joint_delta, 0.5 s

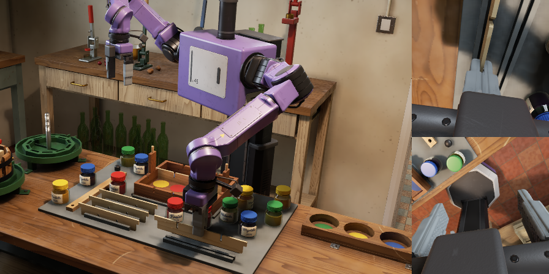R joints 148 40 54 117 101 96 -150, 400 -141 305, 0 0 -100, 0 -100 0, 94. L joints 115 55 36 72 -43 -76 -40, 554 476 70, 0 0 -100, -91 -41 0, 3. Torso joints 744. Base. Camera 1350 1353 789, -63 -69 -36, -75 66 6

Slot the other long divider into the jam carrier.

R499500500501500499501500 L693554449776443441729497 B500500500
